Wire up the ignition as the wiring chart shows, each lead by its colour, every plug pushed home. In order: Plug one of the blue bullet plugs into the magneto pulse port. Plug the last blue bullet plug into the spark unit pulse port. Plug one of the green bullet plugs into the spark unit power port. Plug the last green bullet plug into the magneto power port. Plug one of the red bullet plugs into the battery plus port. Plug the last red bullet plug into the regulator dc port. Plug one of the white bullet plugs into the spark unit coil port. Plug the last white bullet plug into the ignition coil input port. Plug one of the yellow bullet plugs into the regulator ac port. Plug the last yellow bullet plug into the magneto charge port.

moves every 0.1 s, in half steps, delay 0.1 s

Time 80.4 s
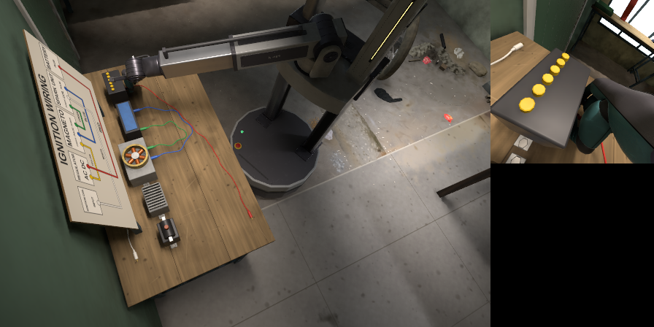C565 R408789463490598481464514592000t515539604i519557604m507533570r492529564l483531556e451732451

hold
R497500497500492500500
R502500499500486500500
R504500500500484500500t505518483
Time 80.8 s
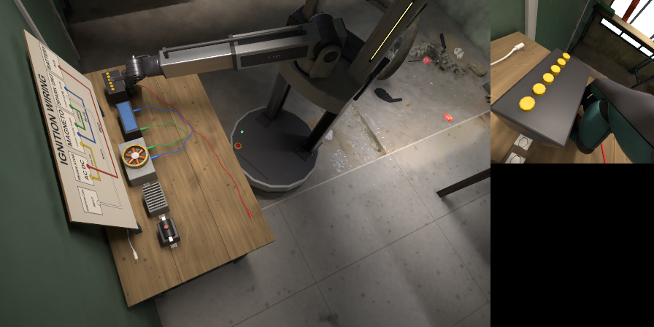C565 R408789463490598481461514591000t516539604i519557604m507533570r492529564l483531556e451732451

R504500500500486500500
R504500500
hold
hold
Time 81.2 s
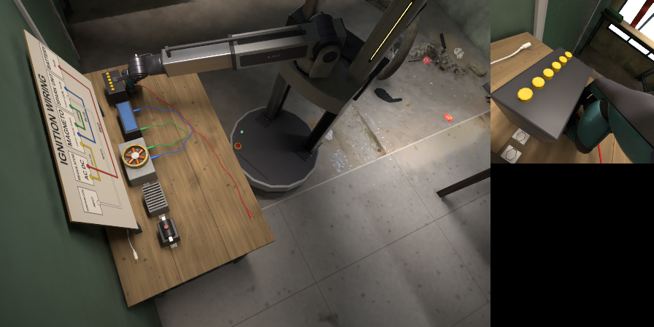C565 R409789463492598480454514588000t518538604i519557604m507533570r492529564l483531556e454732453

R499500498t501516489i502489494
Rt501505496i501496498r500500499
Rt500499500i499500500r500500501
Ri498501500r499500500
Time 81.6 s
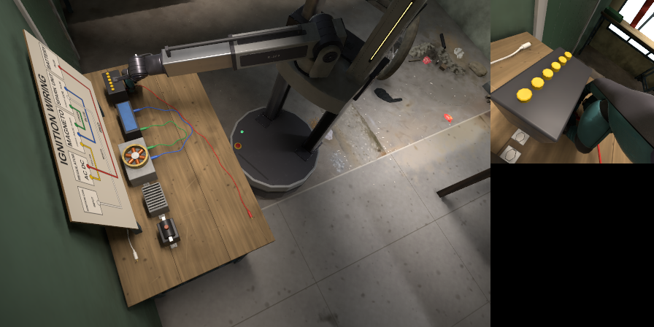C565 R409789463492598480454514588000t519538604i520557604m507533570r492529564l483531556e453732454

Rt500499500r500500499
Rt500499500i500501500r500500499
Rt500497500i500503500m500500501r500500501l500500501
Rt500494501i499505501m500500503r500500503l500500502
Rt499496501i499505501m500501510r500501506l500499506
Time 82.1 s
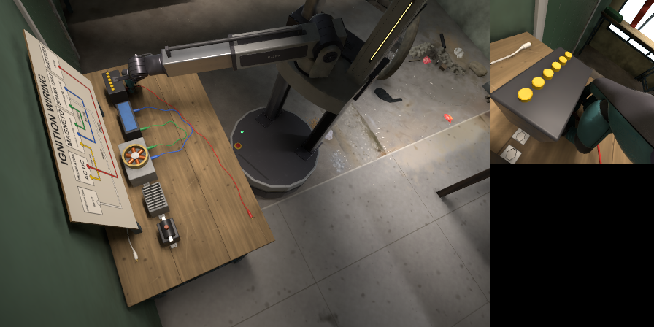C565 R409789463492598480454514588000t518535605i519561604m507533571r492529565l483531557e454732453

Rt499499499i499502500m500501506l500500509
R500494500m500500507r499503506l500500505
R502484499i500499500m500501506r499502505l500502508
R517478500i500499500
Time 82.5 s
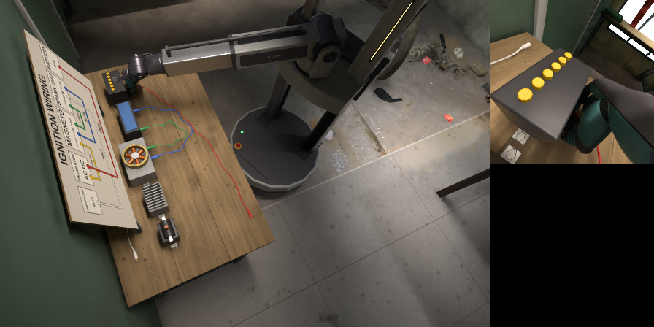C565 R409788463492598480454514588001t518533604i518564605m507533580r492531572l482531564e454732453

R545476500r500500502l500501505
R572474492500494500500m499501503r500500502
R590474477500482500500m499501503
R592480454502474499500r500500501l500501502
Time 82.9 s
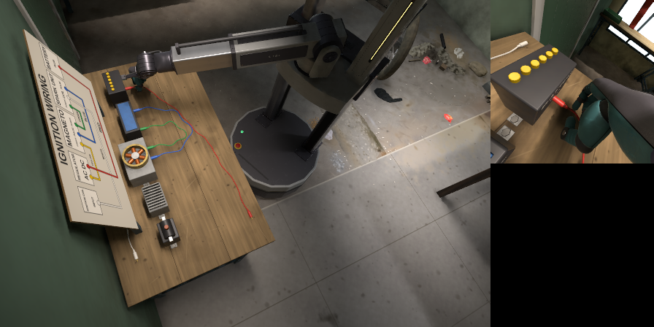C565 R420783462492598480451514586001t518533604i518563605m506534584r491532577l482532569e462728454

R584490434502472499500m500502501
R576498420500472500500m500502501
R574500414500472500500
R576500413501474502500
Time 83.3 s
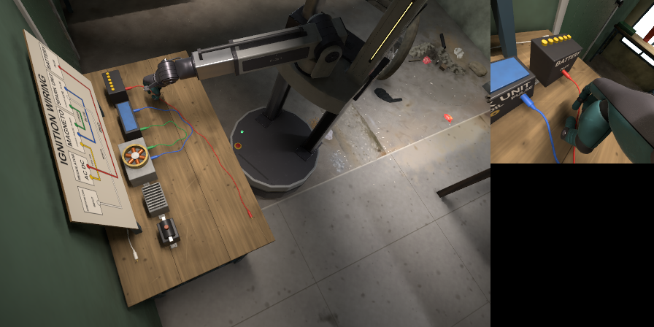C565 R436781451495598480437513577002t517533604i518563605m506536586r491532578l481532570e482725447

R576500413500474500500
R574500414498472501500
R574500414498472501500
R574502414498472501500
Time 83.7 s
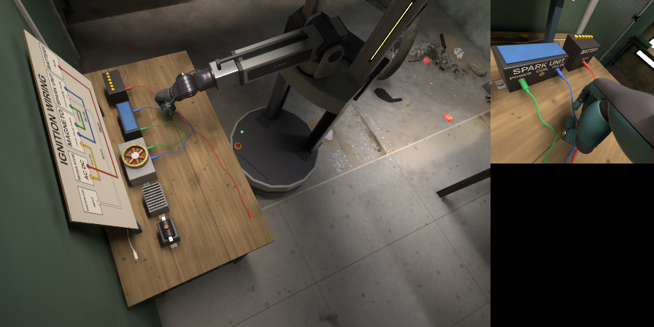C565 R451781433498598480423511563002t517533604i518563605m506536586r491532578l481532571e499725437

R574502414500472500500
R572500413500472500500
R566500410497474499500
R562502406497474499500
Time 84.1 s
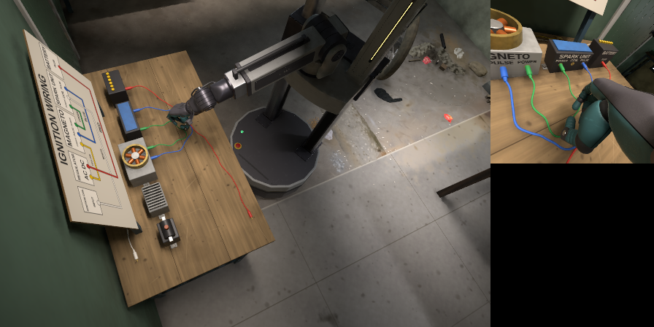C565 R469781413501598480411510544002t517533604i518563605m506536586r491532578l481532571e515725427

R557502401498472501500
R556502399498472501500
R558500401497474499500
R562500404497474499500
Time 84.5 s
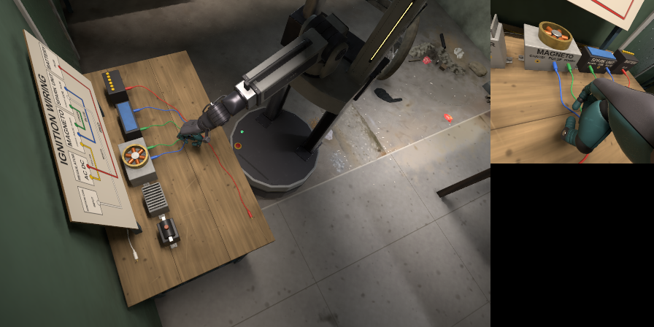C565 R482781393504598480404509526002t517533604i518563605m506536586r491532578l481532571e525725415

R565502407497474499500
R569502412498474501500
R574502414498474501500
R577500415497472499500
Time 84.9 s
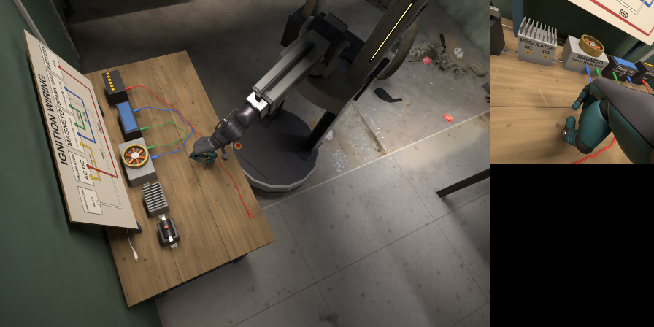C565 R496781374507598481401508508002t517533604i518563605m506536586r491532578l481532571e536725404

R578500419497472499500
R581500422497472499500
R585502427497474499500
R588502428497472499500
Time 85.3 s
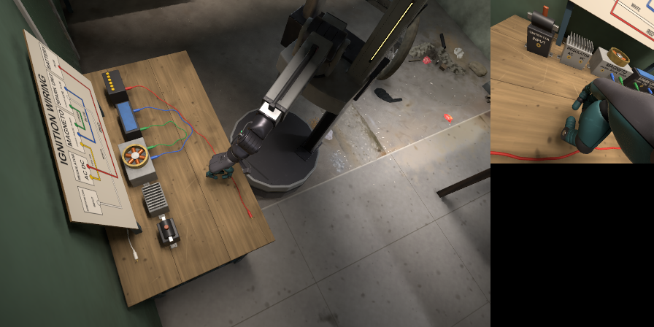C565 R514781357510598482401508489002t517533604i518563605m506536586r491532578l481532571e548725395

R589502430498472501500
R584508429497472499500
R578518423497472499500
R566532426497474499500
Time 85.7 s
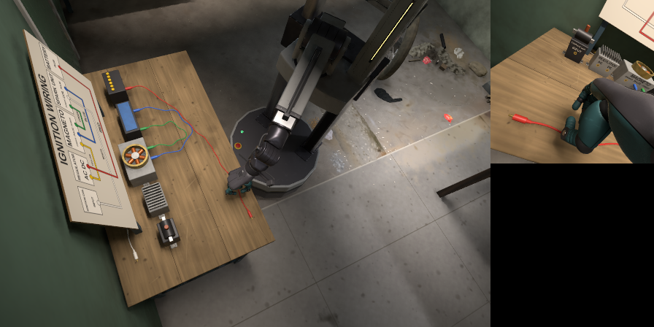C565 R532782343513598483405507469002t517533604i518563605m506536586r491532578l481532571e560726386

R555544436497478499500
R542546454499484498500
R530538467
R516524479
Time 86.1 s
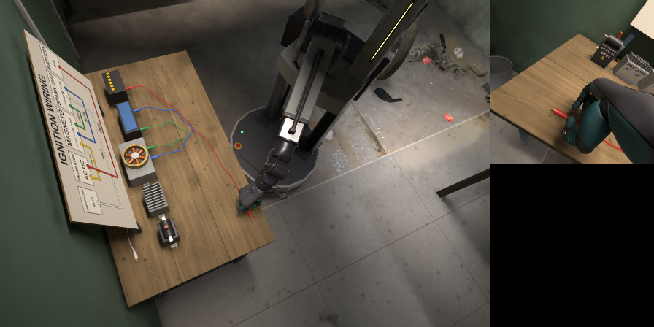C565 R544790331515598485410507457002t517533604i518563605m506536586r491532578l481532571e567733377

R505512492
hold
hold
hold
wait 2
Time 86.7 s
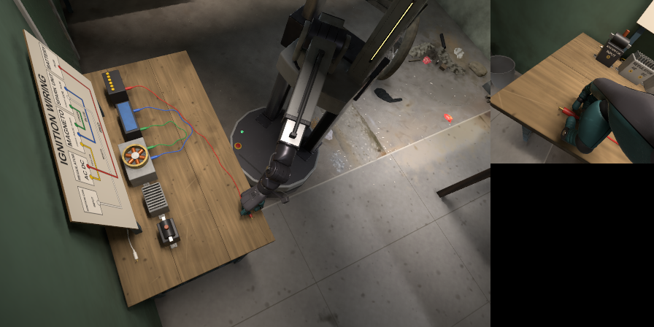C565 R546793329515598485410507456002t517533604i518563605m506536586r491532578l481532571e569735375

R496500500
hold
R496498501
hold
hold
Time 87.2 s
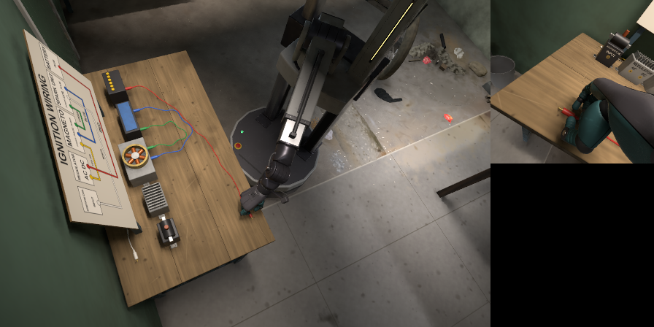C565 R545792329515598485410507456002t517533604i518563605m506536586r491532578l481532571e569735375

R492512497500504500500
R489522494500508500500
R492526495500508500500
R496522500
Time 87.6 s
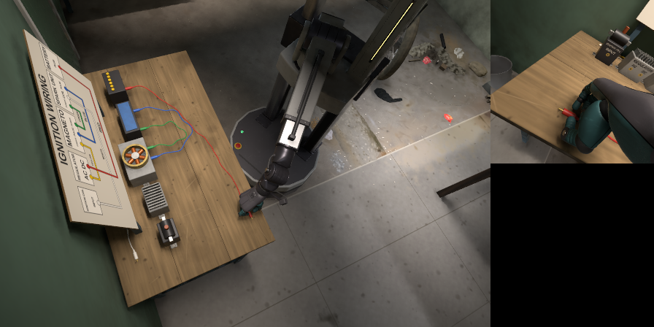C565 R544795328515598484409507460002t517533604i518563605m506536586r491532578l481532571e568737374

R498516501
R498510501
hold
hold
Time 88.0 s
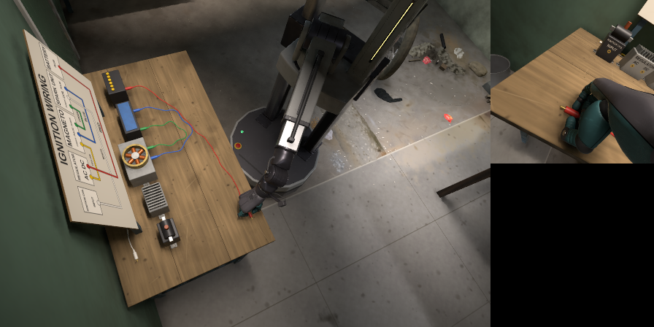C565 R544798328514598484408507461002t517533604i518563604m506536586r491532578l481532571e568740373

hold
Rt500503500i500497500
R498502501t500505500i501496499
Ri501496499
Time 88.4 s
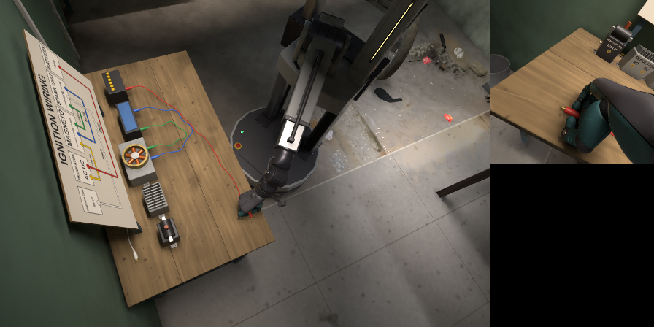C565 R544798328514598484408507461000t517534604i518561604m506536586r491532578l481532571e568740373

Ri501496499
Rt501504497i501495497m500499499r500499498l501500499
Rt502510493i502489493m500498496r500499496l502499496
R497502499t502516489i503485489
